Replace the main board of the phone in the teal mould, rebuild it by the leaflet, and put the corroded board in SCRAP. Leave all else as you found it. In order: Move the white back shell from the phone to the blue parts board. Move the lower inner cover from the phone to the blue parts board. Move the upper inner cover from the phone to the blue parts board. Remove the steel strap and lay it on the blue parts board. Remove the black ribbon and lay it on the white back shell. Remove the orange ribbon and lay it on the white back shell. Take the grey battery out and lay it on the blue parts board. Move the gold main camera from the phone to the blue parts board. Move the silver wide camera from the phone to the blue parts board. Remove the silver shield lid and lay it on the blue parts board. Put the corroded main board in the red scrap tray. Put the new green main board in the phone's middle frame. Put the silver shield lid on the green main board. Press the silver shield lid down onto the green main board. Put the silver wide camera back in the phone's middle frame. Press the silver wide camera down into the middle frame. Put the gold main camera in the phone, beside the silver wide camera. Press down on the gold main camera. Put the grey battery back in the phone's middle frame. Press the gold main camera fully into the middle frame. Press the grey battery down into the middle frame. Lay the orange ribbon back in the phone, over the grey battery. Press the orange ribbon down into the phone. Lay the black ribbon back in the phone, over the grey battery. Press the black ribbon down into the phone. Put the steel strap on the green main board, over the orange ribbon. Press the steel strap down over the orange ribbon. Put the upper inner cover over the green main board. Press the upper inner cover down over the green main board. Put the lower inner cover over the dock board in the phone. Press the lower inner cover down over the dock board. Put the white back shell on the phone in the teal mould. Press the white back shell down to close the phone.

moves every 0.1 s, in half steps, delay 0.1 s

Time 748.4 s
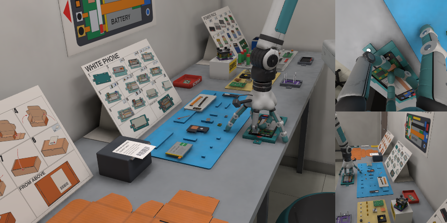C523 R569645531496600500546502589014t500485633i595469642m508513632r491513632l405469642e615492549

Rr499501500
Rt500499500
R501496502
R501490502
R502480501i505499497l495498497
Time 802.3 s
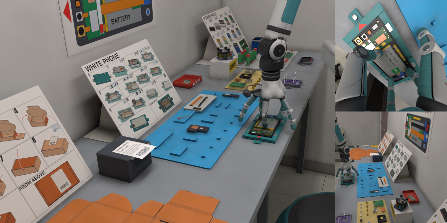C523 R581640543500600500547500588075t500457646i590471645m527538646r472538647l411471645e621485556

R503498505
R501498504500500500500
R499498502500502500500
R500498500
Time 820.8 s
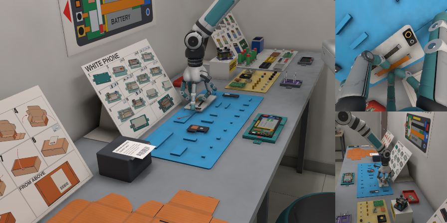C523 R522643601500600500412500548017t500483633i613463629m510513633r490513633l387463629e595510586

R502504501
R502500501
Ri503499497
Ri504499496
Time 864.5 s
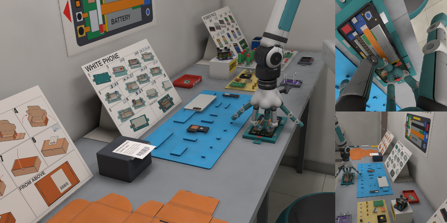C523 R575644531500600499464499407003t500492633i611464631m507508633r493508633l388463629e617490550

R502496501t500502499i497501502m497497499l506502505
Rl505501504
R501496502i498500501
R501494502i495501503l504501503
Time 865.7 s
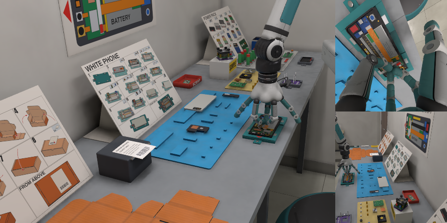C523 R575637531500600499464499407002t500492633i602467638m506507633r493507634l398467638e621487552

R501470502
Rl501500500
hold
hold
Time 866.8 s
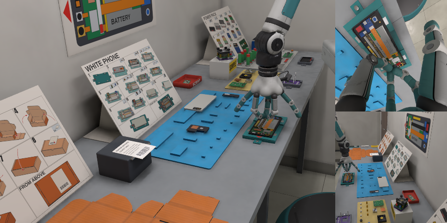C523 R575634531500600499462499407002t500492633i602467638m506507633r493507634l398467638e624485553

R502534501501510502500
R501526502
R503516503
R503510503
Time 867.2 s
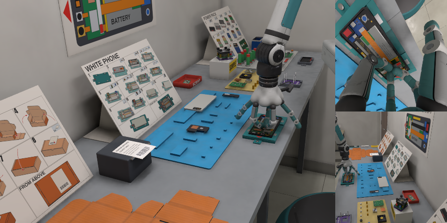C523 R575642530498600500455500410002t500492633i602467638m506507633r493507634l398467638e619489550

R502506501
hold
hold
hold
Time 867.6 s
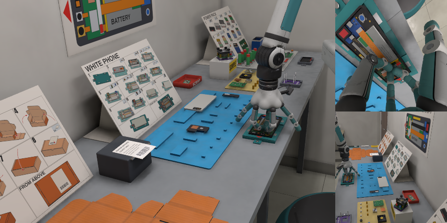C523 R575644530498600500456500410002t500491633i602467638m506507633r493507633l398467638e617490549

Ri501499499m498499498r503499498l499500499
Rt500498499i505498496m500502499r501501499l495498496
Rt500495499i509497493m502504499r499504499l491497492
Rt500494500i510497492m502505500r498505499l490496492
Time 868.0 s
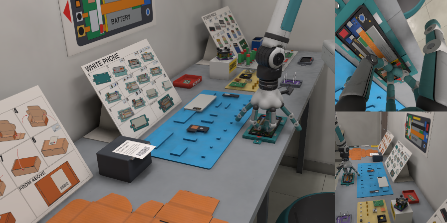C523 R575644530498600500456500410003t500491632i604466636m506507633r493507633l396466636e617490549

Rt500494501m502504500r498505500
Rt500497500
Rt500499500
hold
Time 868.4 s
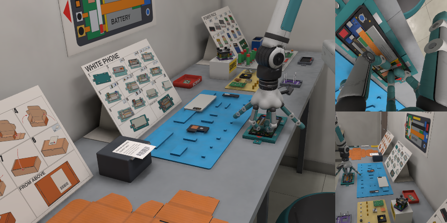C523 R575644530498600500456500410014t500485632i613463629m509512632r491512633l387463629e617490549

R501496502
R501492502
R502490501
hold
hold
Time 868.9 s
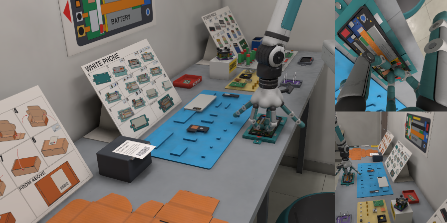C523 R575642530498600500456500410014t500485632i613463629m509512632r491512633l387463629e618489549

hold
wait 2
R503480503
R503462503500502500500
R503452503498510499500
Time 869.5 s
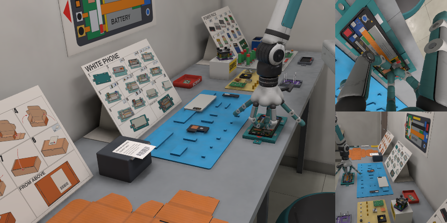C523 R575640530498600500455500410014t500485632i613463629m509512632r491512633l387463629e619488550

R501450502499516498500
R501468502501520498500
R499492502501520498500
R501502502
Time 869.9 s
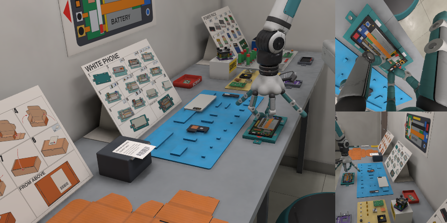C523 R575632531499600500445500417014t500485632i613463629m509512632r491512633l387463629e626484553

R501500502500504500500
hold
hold
hold
hold
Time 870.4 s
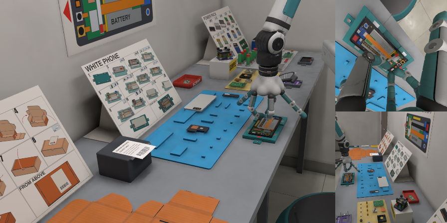C523 R575632531500600500442500419014t500485632i613463629m509512632r491512633l387463629e625484553

hold
R501514502494498498500
R501532502492498498500
R501540502492498500500
R502536501
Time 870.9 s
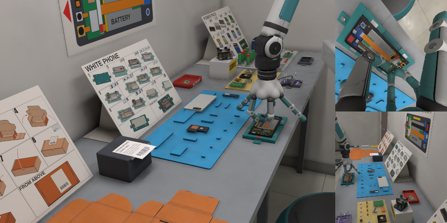C523 R575637531501600497443498418014t500485632i613463629m509512632r491512633l387463629e622486553

R501528502498500499500
R502518501
R504512501
R502506501
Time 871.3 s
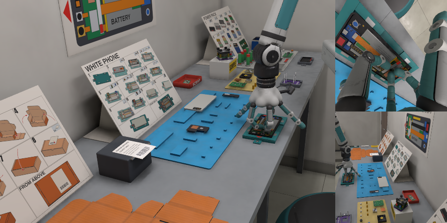C523 R575643530501600495443497418014t500485632i613463629m509512632r491512633l387463629e617489551

R501502502
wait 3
Rt500503500m498497500r502497500
Rt500505500m497496500r503496500
Rr503496500
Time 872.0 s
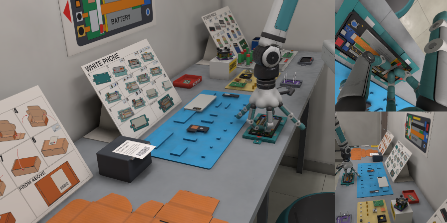C523 R575644531501600495443497418013t500485632i613463629m509512633r491512633l387463629e616490551

Rt500505500m497496500r503495499
Rt500505500m496496500r501499499
Rt500505500m496495501
Rt500500499m498499498r502498498
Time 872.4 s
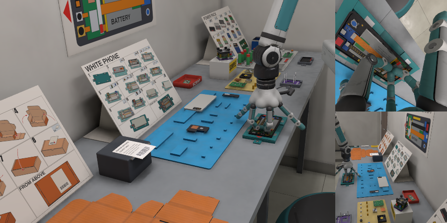C523 R575644531501600495443497418004t500491633i613463629m506508634r493509634l387463629e616490551

R504498501t500501498i498501502m498498497r503497498l502501502
Rt500501497i496501503m498498496l504502504
R501496502t500503498i495501504r503497498l505502504
R501494502i496501504l504501504
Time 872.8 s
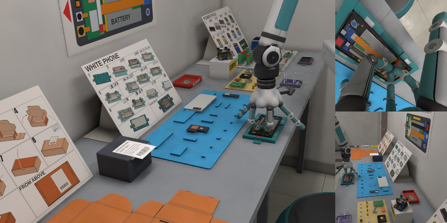C523 R575644530501600495443497418003t500491632i611464631m506507633r493508633l388464630e616490551

R502494501i494502505l504501503
R504492501m497498498l505502504
R502488501i497501502l504501503
R501480502i498501501l504501503
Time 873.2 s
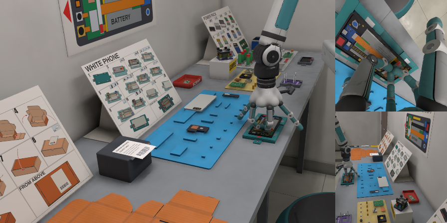C523 R575643530501600495443497418002t500492633i605466636m506507633r493508633l394465635e617489551

R501474502l503501502
R501466502i498501501
R502456501
R502462501
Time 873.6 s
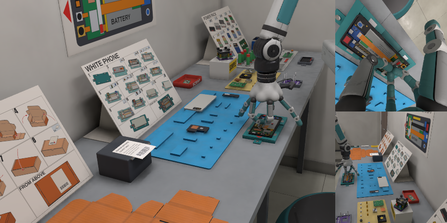C523 R575637531501600495443497418002t500492633i602467637m506507633r493508633l398467638e621486553

hold
R502496501
hold
R501498502
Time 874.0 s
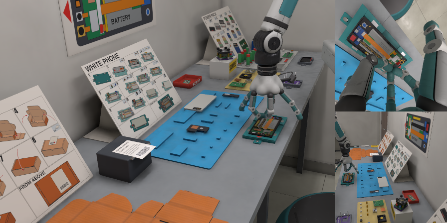C523 R575633530501600495443497418002t500492633i601467638m506507633r493508633l399467638e625484554

hold
hold
hold
R502516501501496502500
R502532501503490503500
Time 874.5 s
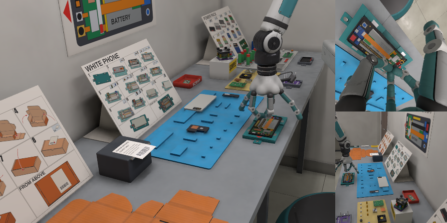C523 R575633531501600495443497418002t500492633i601467638m506507633r493508633l399467638e625484554

R501538502503490503500
R501534502503494503500
R501526502
R502516501
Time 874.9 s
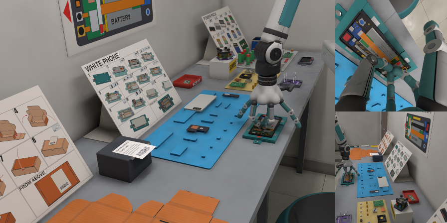C523 R575641531500600498448498415002t500492633i601467638m506507633r493508633l399467638e619488551

R504510501
R502506501
hold
hold
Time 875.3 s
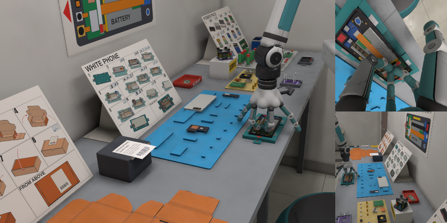C523 R575644531499600498448498415002t500492633i601467638m506507633r493508633l399467638e617490550

hold
Rt500501499i501499499m498499498r503498498l499500499
Rt500498500i506498496m500501499r501501499l495498496
Rt500494500i508497494m502504499r499503499l490497492
Rt500493500i508497494m502505499r498504499
Ri507498494m502504500l493498494
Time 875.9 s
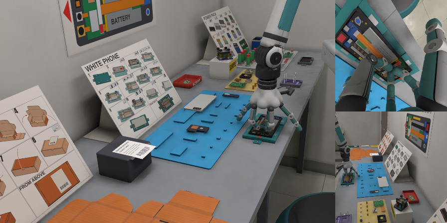C523 R575644531499600498448498415005t500490632i606466635m507508633r493508633l394466635e617490550

Rt500498500
hold
Rm500501500
R501496502
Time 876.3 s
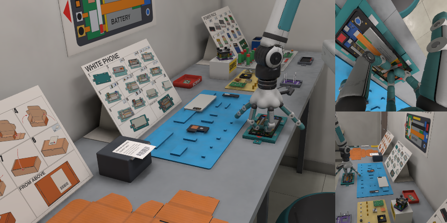C523 R575644531499600498448498415013t500485633i612464629m509511632r491511632l388464629e617490550

R501492502
R503490503
hold
R502496501
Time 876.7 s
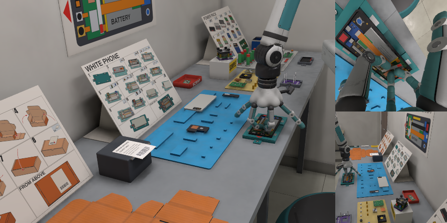C523 R575643531499600498448498415014t500485633i613464629m509512632r491512632l388464629e618489551

hold
hold
hold
R507500498500496500500
